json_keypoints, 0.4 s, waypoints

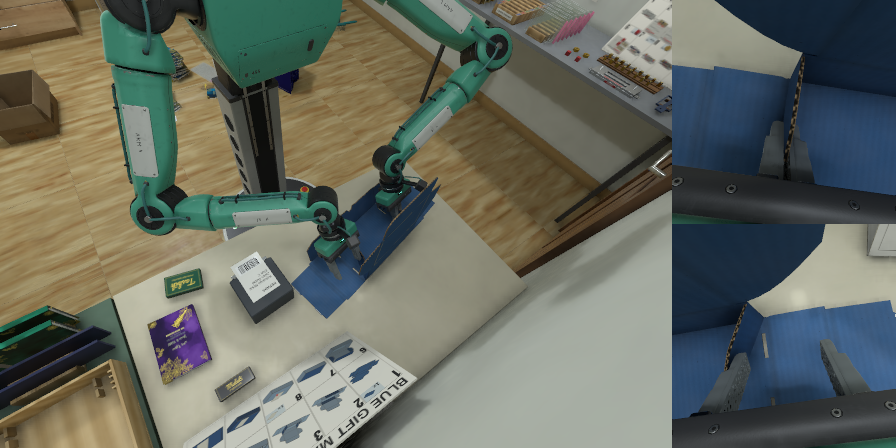R 551 -88 856, 49 9 -87, 17 -99 -1, 70. L 508 156 819, 44 7 -89, 15 -99 0, 3. Base. Camera 749 -364 1613, -36 37 -86, 61 79 9
{"right": {"points": [491.8, -99.5, 959.3, 543.3, -44.2, 855.9, 558.6, -132.4, 855.1]}, "left": {"points": [454.7, 147.7, 926.4, 509.3, 144.4, 819.0, 506.0, 166.8, 819.0]}, "base": [0.0, 0.0, 0.000]}

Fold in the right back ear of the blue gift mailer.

{"right": {"points": [503.0, -69.5, 952.7, 563.4, -13.0, 854.8, 578.5, -101.5, 854.3]}, "left": {"points": [456.2, 148.9, 915.6, 508.9, 145.5, 807.4, 506.2, 165.4, 807.4]}, "base": [0.0, 0.2, 0.000]}
